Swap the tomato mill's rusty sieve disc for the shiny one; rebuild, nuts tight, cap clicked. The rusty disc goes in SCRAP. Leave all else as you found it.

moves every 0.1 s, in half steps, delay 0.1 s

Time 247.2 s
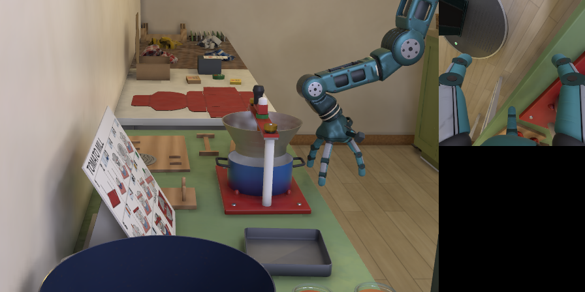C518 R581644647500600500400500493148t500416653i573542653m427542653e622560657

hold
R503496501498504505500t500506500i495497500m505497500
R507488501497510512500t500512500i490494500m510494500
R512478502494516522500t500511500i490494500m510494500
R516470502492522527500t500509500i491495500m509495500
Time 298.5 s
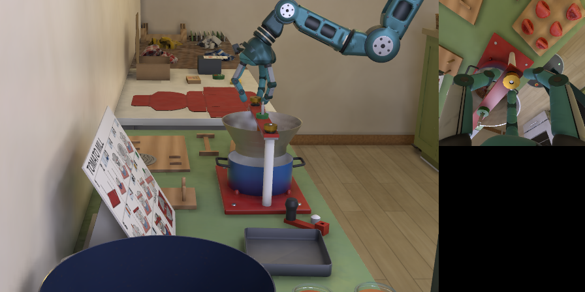C518 R529598667499600500599501517049t500467652i528516652m472516652e610559663

Rt500505500i497498500m504498500
hold
Rt500505500m504498500
Rt500505500i497498500m504498500
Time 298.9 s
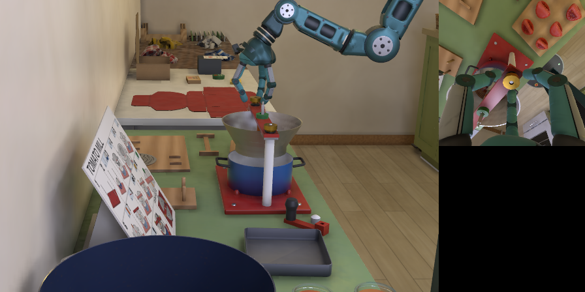C518 R529598667499600500599501517043t500471652i526515652m474515652e609559663

Rt500505500i497498500m504498500
Rt500505500i497498500m504498500
Rt500505500i497498500m504498500
Rt500505500i497498500m504498500
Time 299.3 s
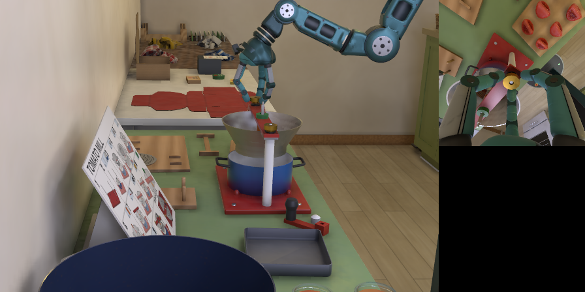C518 R529598667499600500599501517033t500477652i523513652m479512652e610559663

Rt500499500i497498501m504497500
Ri497498501m500500499
Rt500499499i496498500m500500499
Ri495497500
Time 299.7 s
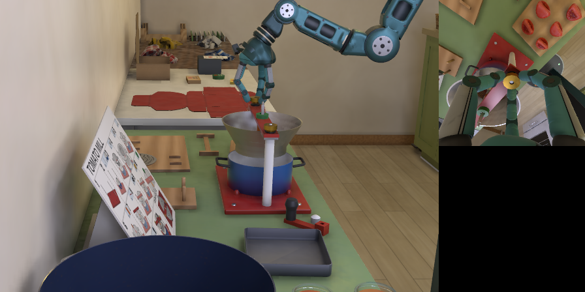C518 R529598667499600500599501517029t500477653i520512653m481511653e609559663

Ri497499500
Rt500508497i491495495m509495496
Rt500515494i483490490m518490491
Rt500520491i477486485m524486486
R499500498500492500500t500515493i482490489m518490490
R499500498500476500500m517490491
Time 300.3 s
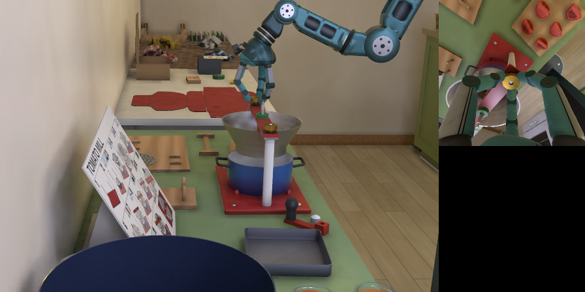C518 R529598667500600500598500518024t500478652i517510652m482510651e610559664

R499500498499452498500
R500500500499424498500i482490490
R500500500500402500500
R499500498500396500500
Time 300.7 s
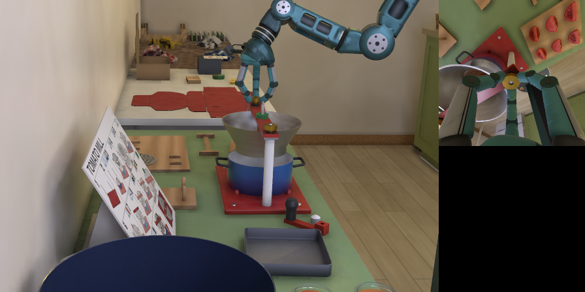C518 R529599667500600500583500555025t500478652i517510652m482510651e607558666

R501500497500396500500t500517492i480488488m519489489
R501500497500396500500t500519491i477487486m522487487
R501498497497410499500t500521490i475485483m524486485
R501496497499434498500
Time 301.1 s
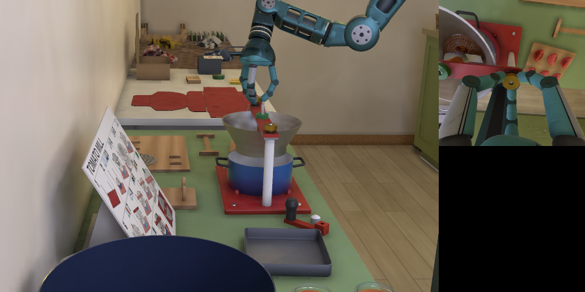C518 R529598667500600500518500598024t500479652i517510652m482510651e596551670

R501494497500462500500
R503494497500484500500i475485484
R503494497500496500500
hold
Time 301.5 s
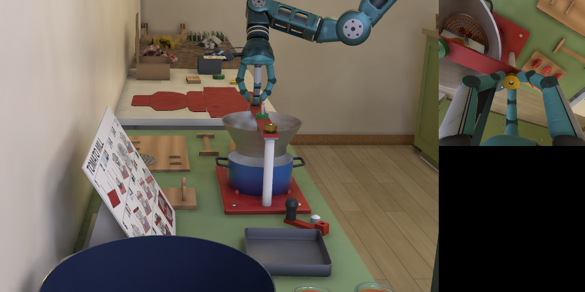C518 R529598667500600499500501600024t500479652i517510652m482510651e593550671

hold
Rt500511496i487492493m513493494
R501496497502504499500t500499500i499500500m501500500
R501498497502518499500i501500500m499500500
R501502497500538500500t500498500i501501500m499501500
R502504499501570502500i501501499m499501499
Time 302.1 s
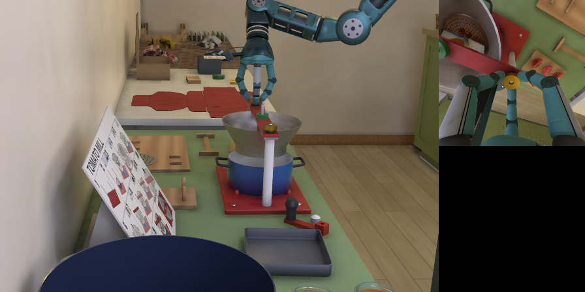C518 R529598667501600499504501600028t500477652i518511653m481511652e593550671

R503504501502600499500t500497500i501501499m499501499
R502500499502614499500i502501499m498501499
R500500500501618502500
R500500500501618502500
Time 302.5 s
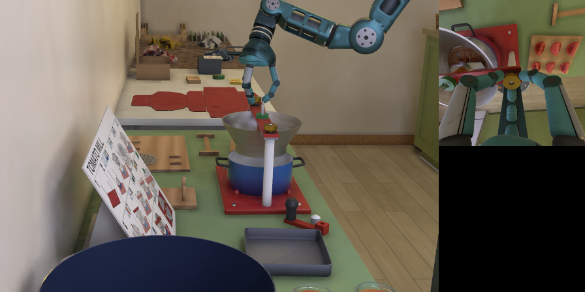C518 R529599667501600500561499579032t500475652i521512652m479512651e602556668

R499500498501610502500i502501501m499501501
R497498499501570502500
R497498499501528502500t500499500m499501501
Ri501501500
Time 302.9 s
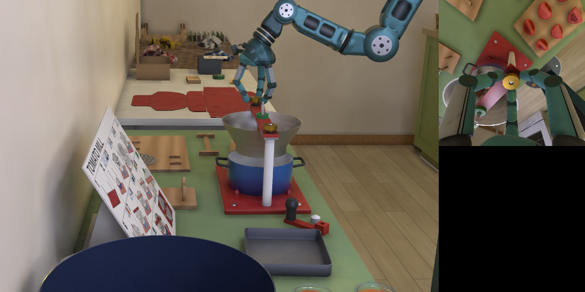C518 R529599667500600500598500519035t500474652i522513652m478513652e609559664

hold
Rt500502500i497498500m501499500
Rt500504500i496497500m503498500
R502500499500496500500t500504500
